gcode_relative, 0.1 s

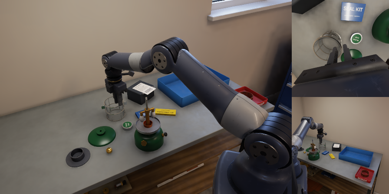R 648 -291 112, 0 0 -100, -88 48 1, 20. Base. Camera 232 449 710, 28 -77 -57, -95 -31 -6

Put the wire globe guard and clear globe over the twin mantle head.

G91 G1 X0.4 Y-0.8 Z-10.1
